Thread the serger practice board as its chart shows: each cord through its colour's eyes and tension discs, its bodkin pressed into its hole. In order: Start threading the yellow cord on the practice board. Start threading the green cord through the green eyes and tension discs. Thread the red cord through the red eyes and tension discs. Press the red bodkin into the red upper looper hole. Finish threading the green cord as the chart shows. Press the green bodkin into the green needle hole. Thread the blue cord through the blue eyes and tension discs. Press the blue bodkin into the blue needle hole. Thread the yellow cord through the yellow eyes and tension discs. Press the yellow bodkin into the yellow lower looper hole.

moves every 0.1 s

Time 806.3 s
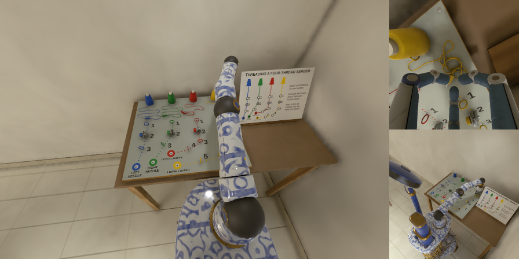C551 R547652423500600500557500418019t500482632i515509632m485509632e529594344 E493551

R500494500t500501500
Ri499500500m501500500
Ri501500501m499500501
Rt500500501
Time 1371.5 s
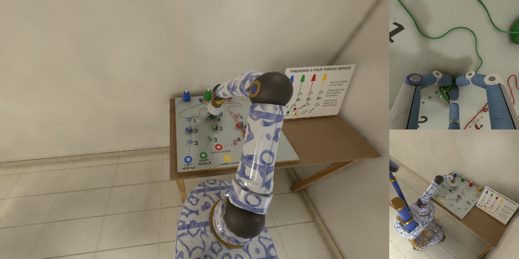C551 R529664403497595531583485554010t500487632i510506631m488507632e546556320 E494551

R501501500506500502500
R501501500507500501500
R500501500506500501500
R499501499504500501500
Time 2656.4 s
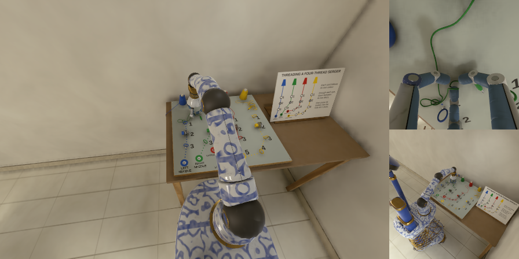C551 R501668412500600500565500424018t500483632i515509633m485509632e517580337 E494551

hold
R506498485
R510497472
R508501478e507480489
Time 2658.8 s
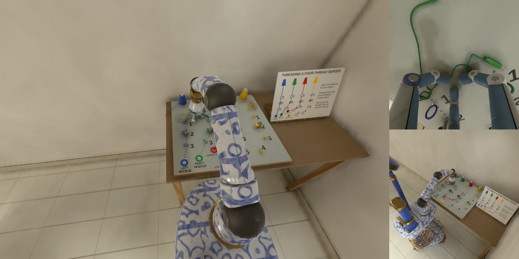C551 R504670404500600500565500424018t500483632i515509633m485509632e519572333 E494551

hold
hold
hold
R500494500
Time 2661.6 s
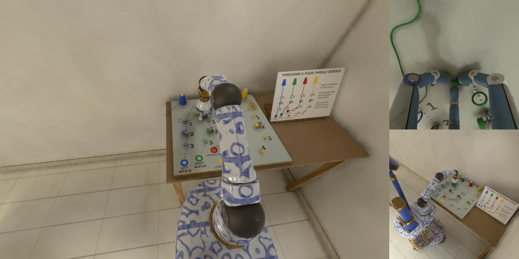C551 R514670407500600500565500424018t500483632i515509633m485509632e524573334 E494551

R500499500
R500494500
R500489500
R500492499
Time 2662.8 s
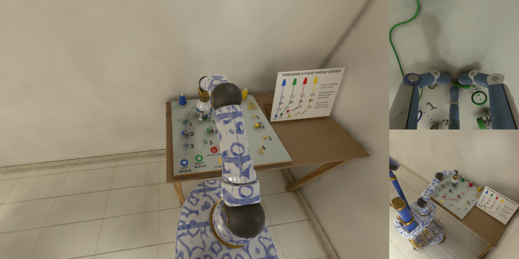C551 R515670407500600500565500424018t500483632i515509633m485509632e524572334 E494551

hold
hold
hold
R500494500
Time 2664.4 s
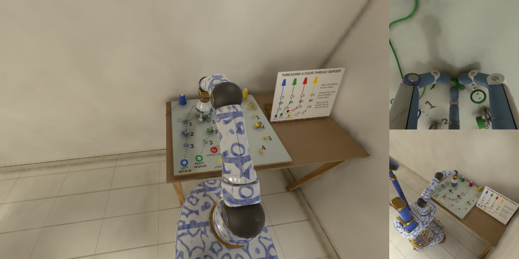C551 R515670406500600500565500424018t500483632i515509633m485509632e524571333 E494551

hold
R500494500
R500489499
R502492496
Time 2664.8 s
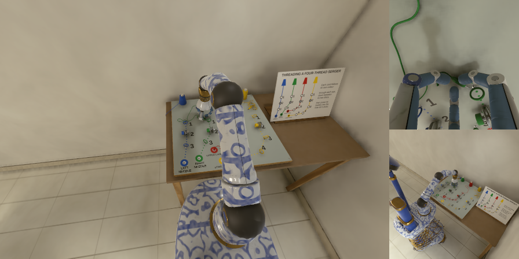C551 R515668405500600500565500424018t500483632i515509633m485509632e524570333 E494551

R503498494
R502505496
R501510499
R500508500
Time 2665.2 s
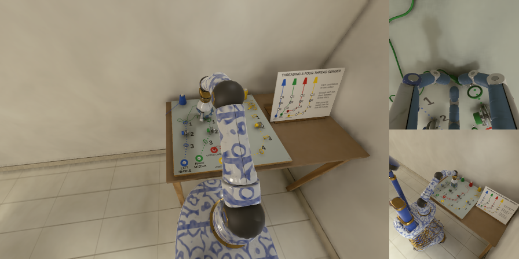C551 R516669404500600500565500424018t500483632i515509633m485509632e524569332 E494551

hold
hold
hold
R500494500e504497499
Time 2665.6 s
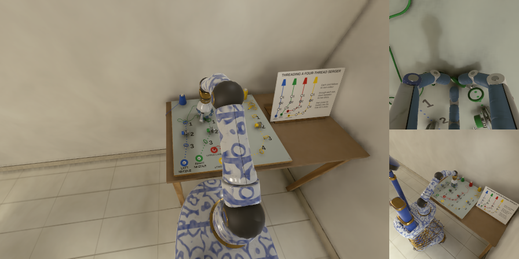C551 R516670404500600500565500424018t500483632i515509633m485509632e524570332 E494551

R500489500
R501491501
R501498502
R501506501
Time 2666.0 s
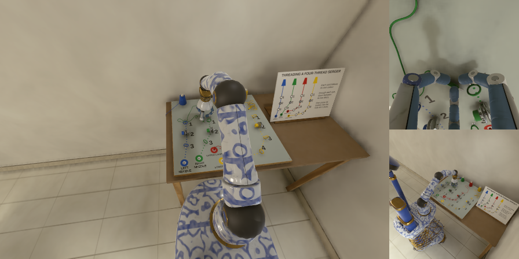C551 R516667404500600500565500424018t500483632i515509633m485509632e525569332 E494551

R500510500
R500507500
R500502500
hold
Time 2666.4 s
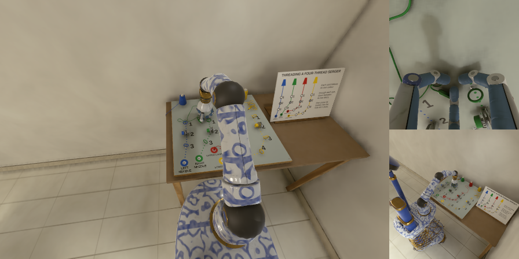C551 R516670404500600500565500424018t500483632i515509633m485509632e525570333 E494551

hold
hold
hold
hold
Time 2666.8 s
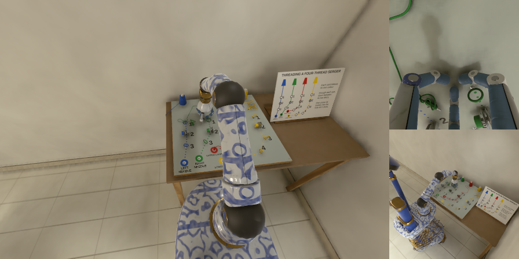C551 R516670404500600500565500424018t500483632i515509633m485509632e525570333 E494551

R500494500
R498489499
R490492493
R483499488
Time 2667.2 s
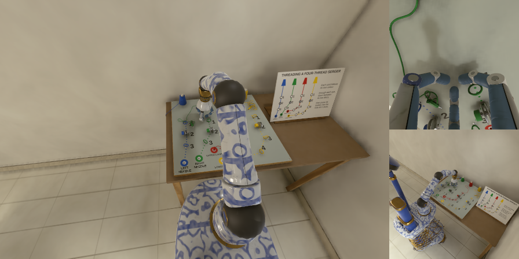C551 R514667403500600500565500424018t500483632i515509633m485509632e524568331 E494551

R487505491
R496509496
R500508500
hold
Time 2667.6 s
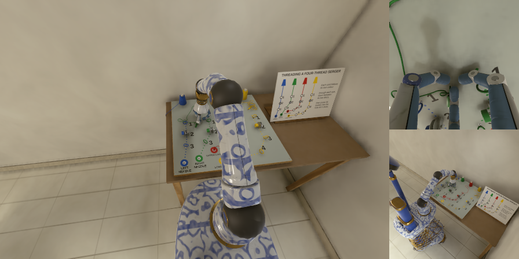C551 R511670401500600500565500424018t500483632i515509633m485509632e522568331 E494551

hold
hold
hold
hold
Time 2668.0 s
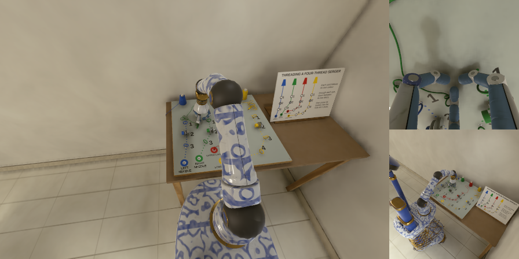C551 R511670401500600500565500424018t500483632i515509633m485509632e522568331 E494551

hold
R500494500
R500489499
R500491499
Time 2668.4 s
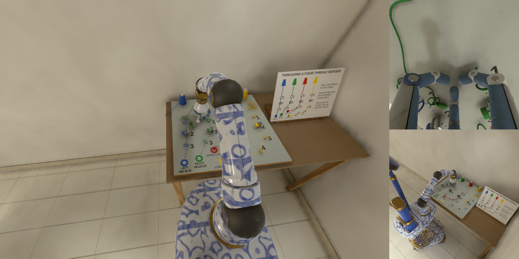C551 R511668401500600500565500424018t500483632i515509633m485509632e522567330 E494551

R500498500
R500506501
R500510500
R500508500
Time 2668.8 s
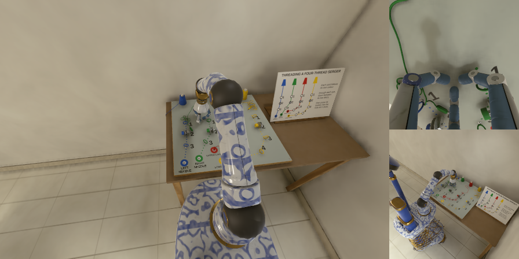C551 R511669401500600500565500424018t500483632i515509633m485509632e522568331 E494551

hold
hold
hold
hold
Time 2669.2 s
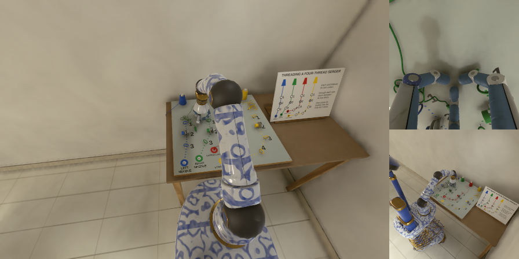C551 R511670401500600500565500424018t500483632i515509633m485509632e522568331 E494551

hold
hold
R500494499
R499489498
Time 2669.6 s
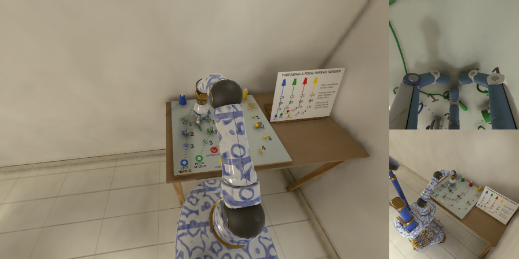C551 R511669401500600500565500424018t500483632i515509633m485509632e522567330 E494551

R492491489
R484497479
R480499475
R481501476
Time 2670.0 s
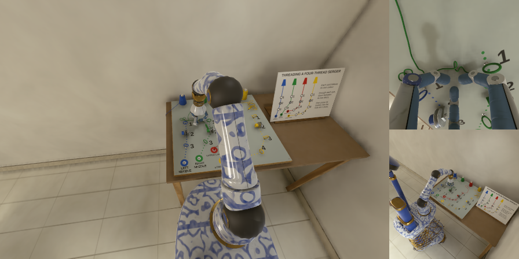C551 R505667393500600501565501424018t500483632i515509633m485509632e519562326 E494551

R488506485
R496510495
R500508500
hold
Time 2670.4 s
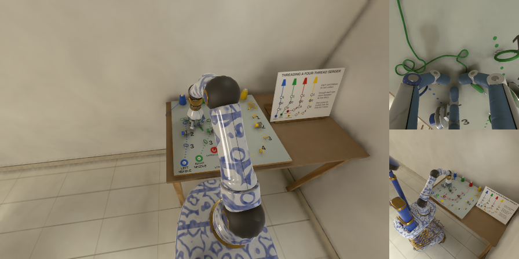C551 R502670390500600500565500424018t500483632i515509633m485509632e517561324 E494551

hold
hold
hold
hold
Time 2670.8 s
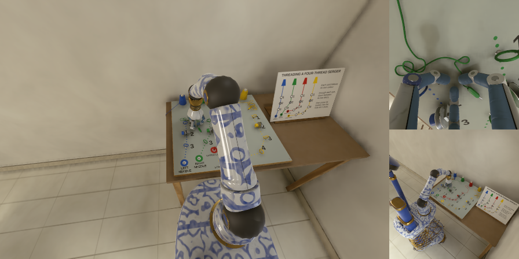C551 R502670390500600500565500424018t500483632i515509633m485509632e517561325 E494551

hold
R500494500
R502489498
R508491489e508489491
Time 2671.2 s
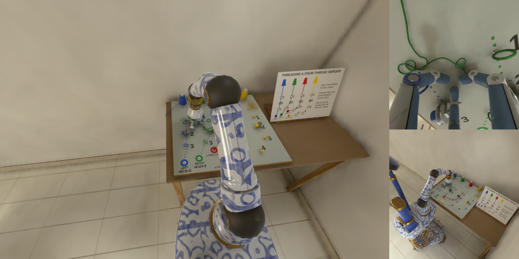C551 R502668389500600500565500424018t500483632i515509633m485509632e518560324 E494551

R513498481
R510505485
R503510494
R500508500
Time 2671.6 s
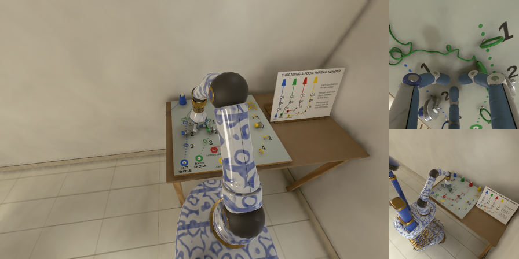C551 R506669384500600500565500424018t500483632i515509633m485509632e520557321 E494551

hold
hold
hold
hold
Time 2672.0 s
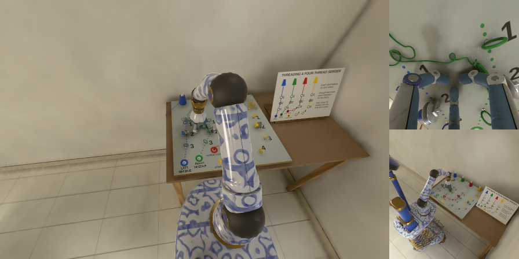C551 R506670384500600500565500424018t500483632i515509633m485509632e520557321 E494551

hold
R500494500
R500489500
R500492499
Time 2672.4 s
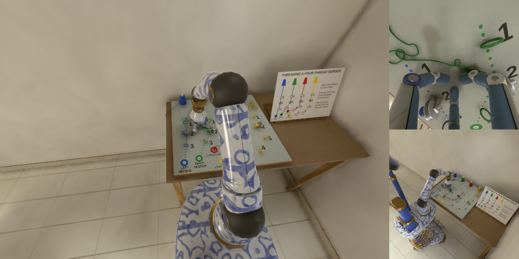C551 R506668384500600500565500424018t500483632i515509633m485509632e520556320 E494551

hold
R500505500
R500510500
R500508500
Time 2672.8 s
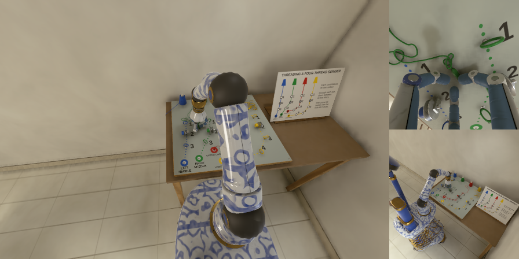C551 R506669384500600500565500424018t500483632i514509632m485509632e520557321 E494551

Ri501500501
Ri503501502
R500502500i503501503
Ri504501504
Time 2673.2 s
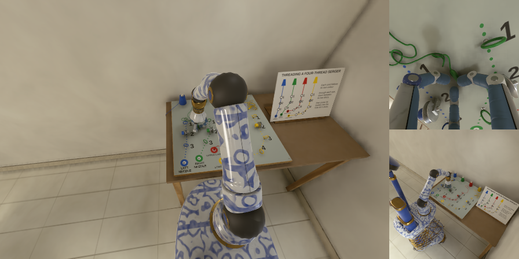C551 R506669384500600500565500424017t500483632i512508630m485509632e520557321 E494551

Ri505501504
Ri505501505
Ri505502505
Ri506502505
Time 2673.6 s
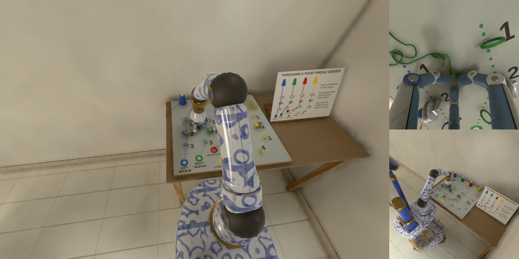C551 R506669384500600500565500424017t500483632i513508631m485509632e520557321 E494551

Ri506502505
hold
Ri506502506
Ri507502506
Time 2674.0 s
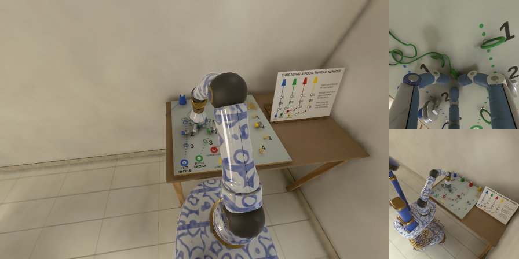C551 R506669384500600500565500424017t500483632i513508631m485509632e520557321 E494551

hold
R500502500i507502506
hold
hold
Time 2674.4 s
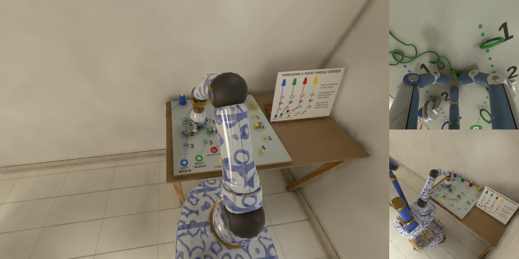C551 R506669384500600500565500424019t500483632i516509633m485509632e520557321 E494551

hold
R499502500i501500501
R500498500i496499497
Ri495499496
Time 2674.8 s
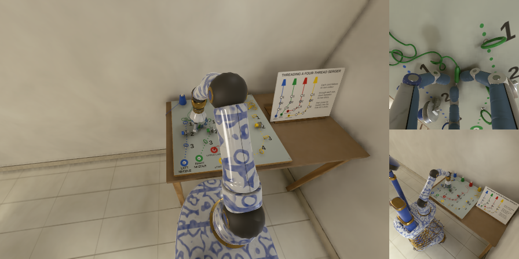C551 R506669384500600500565500424021t500483632i519510636m485509632e520557321 E494551

hold
R500499500i498499498
hold
R500499500
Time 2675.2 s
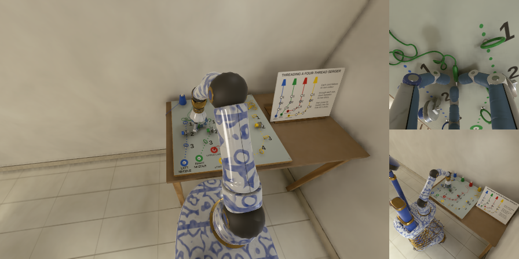C551 R506669384500600500565500424019t500483632i515509633m485509632e520557321 E494551

R500499500
hold
R500499500
hold
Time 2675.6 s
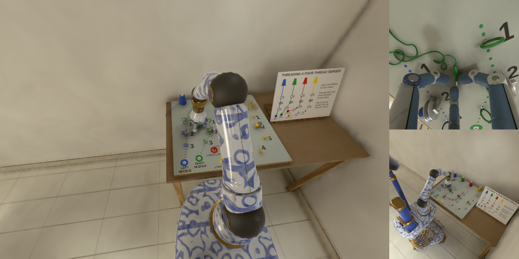C551 R506669384500600500565500424019t500483632i515509633m485509632e520557321 E494551

R500499500
R500499500
R500499500
R500499500
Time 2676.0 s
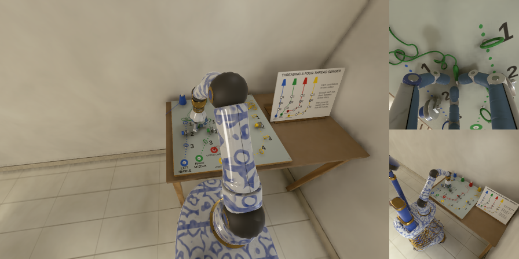C551 R506668384500600500565500424019t500483632i515509633m485509632e520557321 E494551

hold
R500499500
R501498500
hold
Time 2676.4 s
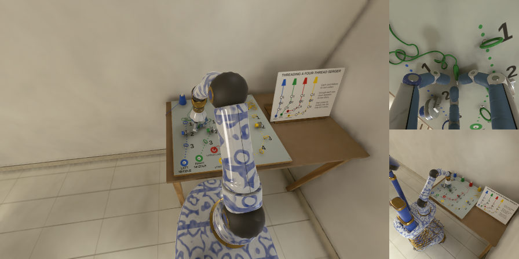C551 R506668384500600500565500424019t500483632i515509633m485509632e520556321 E494551

hold
R500499500
hold
hold
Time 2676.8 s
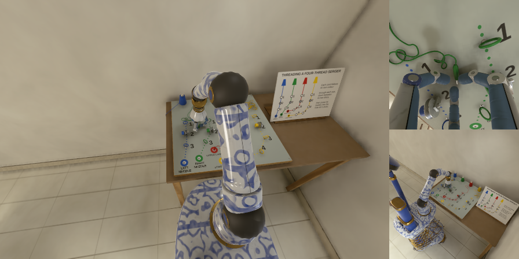C551 R506667384500600500565500424019t500483632i515509633m485509632e520556320 E494551

R500499500
hold
Rt500498500i501501500m499500500
R500497500m499501500
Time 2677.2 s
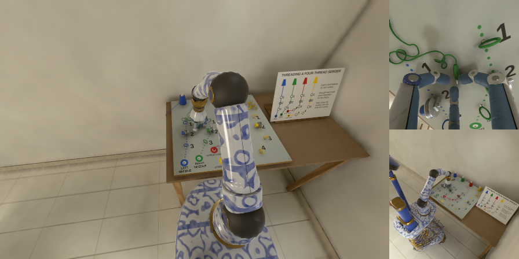C551 R506667384500600500565500424019t500483632i515509633m485509632e520556320 E494551

R500494500
R500492500
R500492500
R500493499
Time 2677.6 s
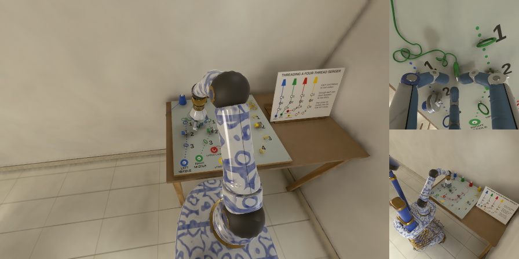C551 R506664384500600500565500424022t500481633i516509633m484510632e520555319 E494551

R500493499
R500495500
hold
R500499500
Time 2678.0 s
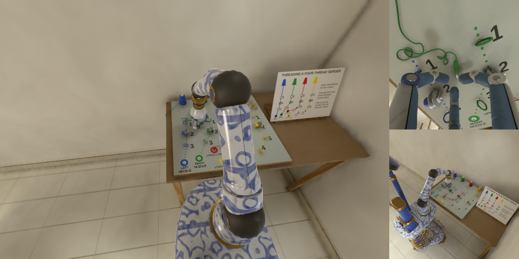C551 R506662384500600500565500424022t500481633i516509633m484510632e521554318 E494551

hold
hold
hold
hold
